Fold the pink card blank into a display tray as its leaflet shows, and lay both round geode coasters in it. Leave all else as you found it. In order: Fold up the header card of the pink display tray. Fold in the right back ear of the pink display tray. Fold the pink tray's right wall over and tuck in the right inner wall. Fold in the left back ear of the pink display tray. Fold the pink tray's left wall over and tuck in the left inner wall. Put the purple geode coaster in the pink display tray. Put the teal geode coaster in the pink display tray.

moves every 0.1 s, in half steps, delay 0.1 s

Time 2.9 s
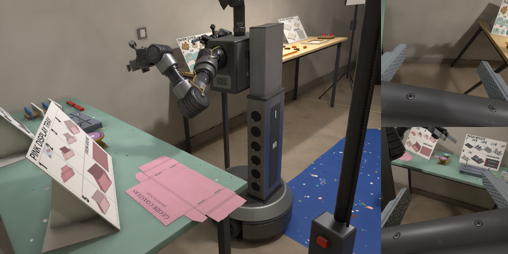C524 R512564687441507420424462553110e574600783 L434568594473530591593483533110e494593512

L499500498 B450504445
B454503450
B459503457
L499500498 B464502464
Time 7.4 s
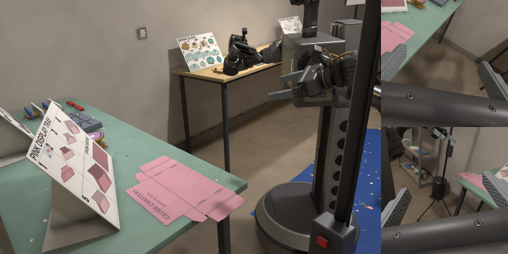C524 R561564578504507400408462493110e555600694 L558568457422530555552483584110e656593430

B513500524
L497502499 B520501538
B527501550
R498500497 L501500497 B533502561
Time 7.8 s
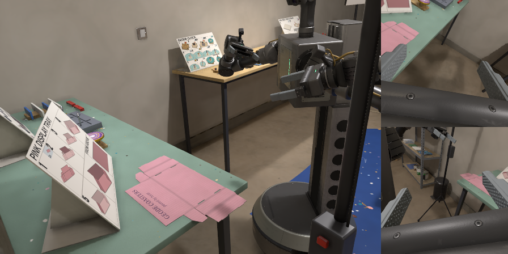C524 R556564575509507401408462489110e544600690 L559568453419530551548483586110e658593431

B538503571
B542504578
B544504581
L501502497 B547505584
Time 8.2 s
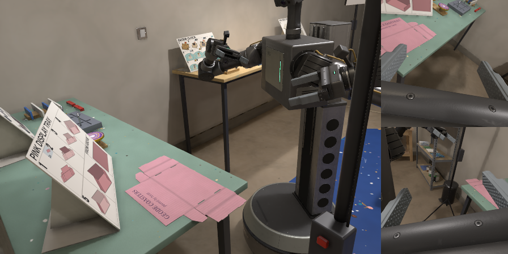C524 R542564560527507404411463473110e510600671 L567568441412531536532483593110e668593437

B549505585
B549506584
L500500500 B548505581
B546505575
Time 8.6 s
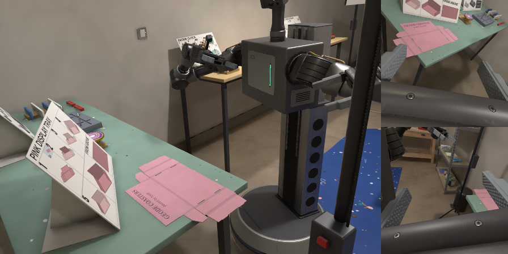C524 R528564536549507413421463452110e470600636 L581568427406531513508483598110e681593448

B543505569
B540504563
B535504553
L497500499 B529503544
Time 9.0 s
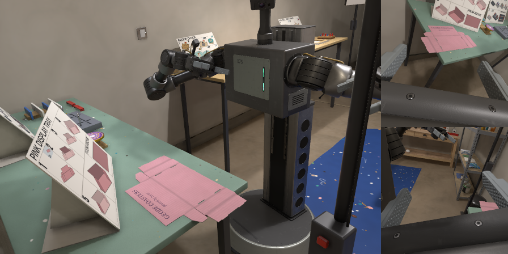C524 R521564513567507426433463436110e442600598 L597568418405530492486483598110e689593460

B523503534
B516502522
B509502513
R500500504 L499498503
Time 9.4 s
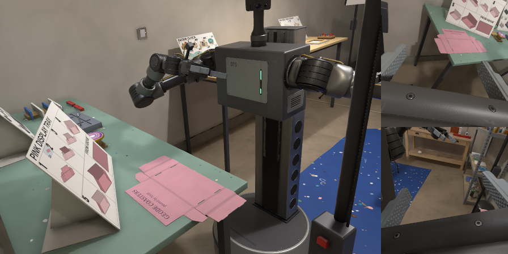C524 R518564499575507434441463429110e430600576 L604568414407531482476483595110e691593466

L499498503
hold
hold
hold
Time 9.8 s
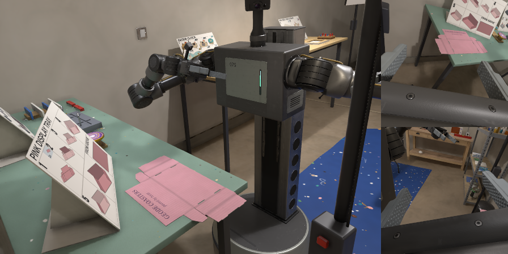C524 R518564499575507435441462428110e430600575 L604568414407530481475483595110e691593466

hold
hold
hold
hold
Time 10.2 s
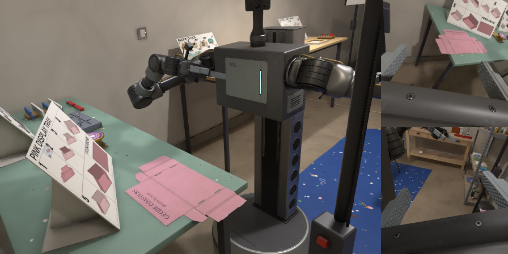C524 R518564499575507435441463428110e430600574 L604568414407530481475483595110e691593467

hold
R491512482506512499500 L456500497502514496500 B500500500
R483522466514522496500 L412502496505530492497
R477528456518528496500 L389504492505536490500
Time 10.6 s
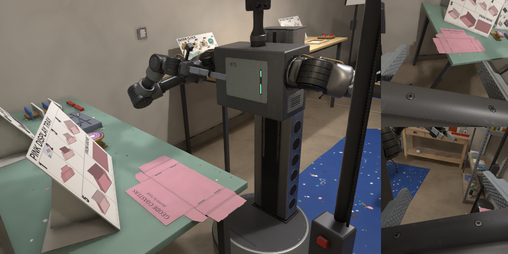C524 R518565497572508431437465430110e430600574 L599568414406532487481482597110e691592464

R476530454518528496500 L390506494505536490495
R478530457518528496500 L393504499504534491500
R480528461519528497500 L397506501504532491500
R480528461519528497500 L398512503505532490500
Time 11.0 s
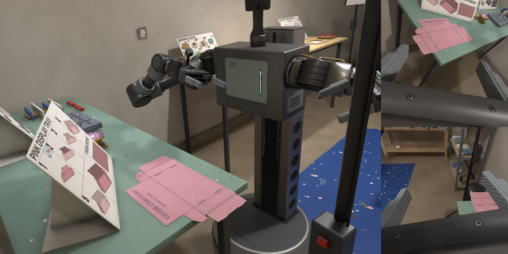C524 R513572487558516420424476440110e430597570 L576569413409539513505479598105e682580442

R478528457518528496500 L394518505505530490497
R478532457518528496500 L397522508503528489500
R477532460517528497500 L398526514503526489500
R478532462517528497500 L400528518503524489500
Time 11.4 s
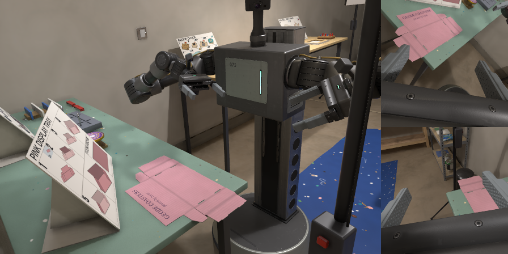C524 R508578479542526413412486454110e430590563 L554573414418546533524475594102e666570423

R478534462519530497500 L402534517501524487497
R478536462519528497500 L405538517500522488500e398470446
R478536462518528496500e512442459 L406540519500522488500e395470453
R479540463518528496500e515430464 L406544519497520488500
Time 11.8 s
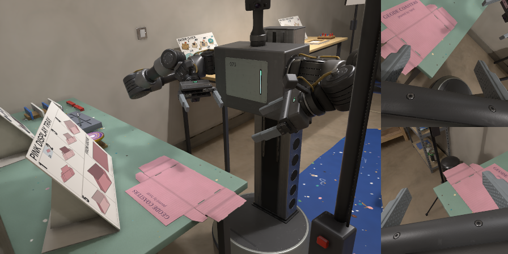C524 R504586470524537410404494471110e433582554 L534581418429552548538471588099e644563410

R478542464519528497500e516420462 L407548521496520486496
R479542463519528497500e526428458 L410550519495520489500
R479544463519528497500e531430455 L411554516495518489500
R479544463518528496500e534428457 L411558513493518488500
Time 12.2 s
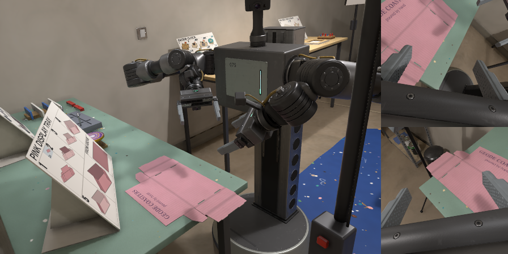C524 R499594462507549413400499491110e436568546 L514591422442559556548469582095e620559403

R478546464517528497500e538428459 L411558513489518490495
R479548466517528497500e543440456 L413560512489518493500
R480548468519528497500e548450453 L415562508487518494500
R481548467519528497500e547472451 L415562499483518496500
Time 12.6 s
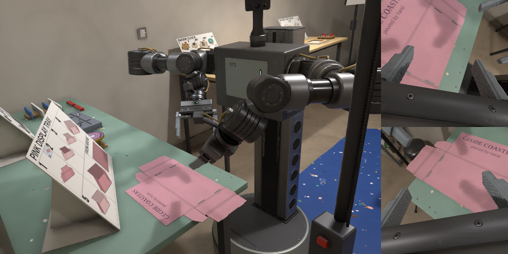C524 R495604455492559420401502511110e444554537 L496603424455567559557471577090e594556402

R480548465518528496500e548480453 L413562489480518498494
R480550468518528496500e551484454 L413556479479518501500
R480548468518528496500e555478456 L412552468477518505496
R483548468518526496500e555488456 L410544455473518510500
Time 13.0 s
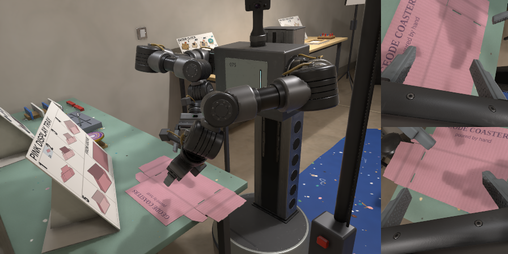C524 R491615448479570432405502532110e454550527 L478616422463575556568480571080e567555409

R484544470517524497500e547508459 L418534448474516514500
R488528481511516498500 L446518463481510512500
hold
R503500501
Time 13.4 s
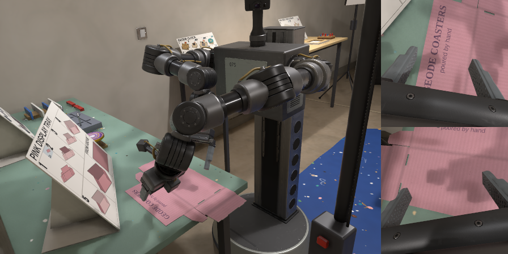C524 R487622442471577442411500545110e463550519 L464622414463580548575495566080e545557421

hold
hold
R496538498 L499538498
R496572498 L499572498
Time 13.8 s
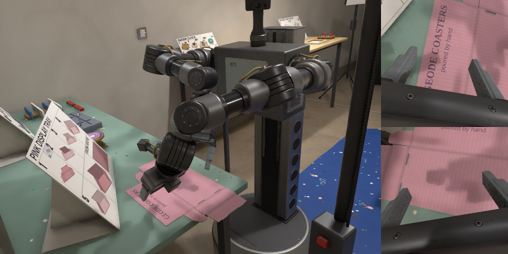C524 R488623442471576442411500545110e463550519 L464622414462580548575496566080e545557421

R498574497 L499574498
R498548497 L498546497
R499522503 L500522500
R500516504502500499500
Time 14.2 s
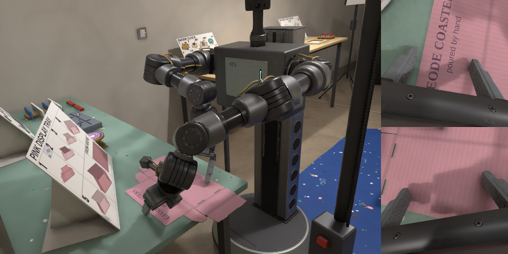C524 R487634441470576442411500545110e463558517 L464634413462579547575497566080e544564421

hold
L501510502
hold
hold
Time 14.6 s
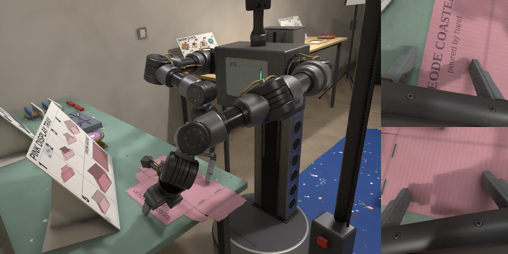C524 R487634442470575441411500545110e463559517 L464634413461579547575498566080e545565420

R500520500 L508508509
R500522500 L514504515
L514504515
L508502509
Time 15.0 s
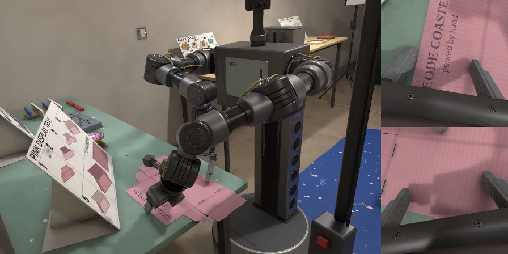C524 R487634442470575441411500545110e463559517 L465634415462580547575497566082e547564419

L507496507
R498522501 L507490507
L508476509
L509464511
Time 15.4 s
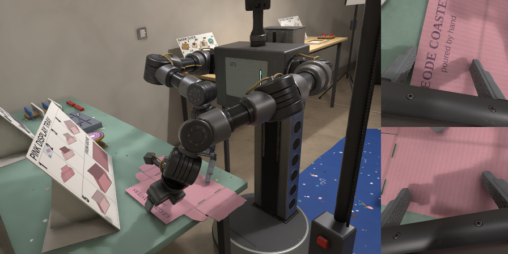C524 R487634442470575441411500545110e463559517 L466633415461580546575498567083e549563417

L514456515
L515456516
L501478502
L483506487
